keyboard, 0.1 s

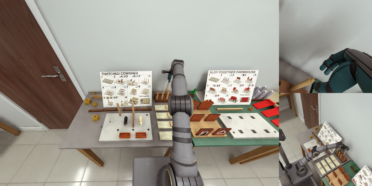R 248 463 660, 0 100 0, 24 0 97, 26, tips 12 20 104, 20 59 106, 5 59 105. Base. Camera 662, 0 68 74, 100 0 0

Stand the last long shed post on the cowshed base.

> d1 f12 x1
